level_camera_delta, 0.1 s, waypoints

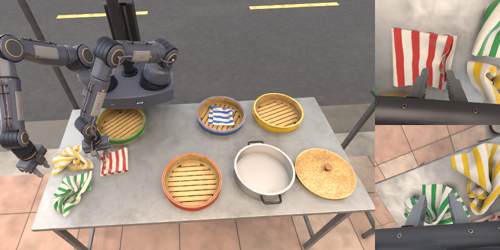R -635 916 548, -1 100 1, 21 -1 98, 36. L -423 983 662, 3 100 1, -97 3 -23, 30. Base. Camera 1796, -2 76 65, 100 2 0

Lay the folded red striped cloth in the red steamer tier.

R500500500500499500500 L502497501500500503500 B500500500
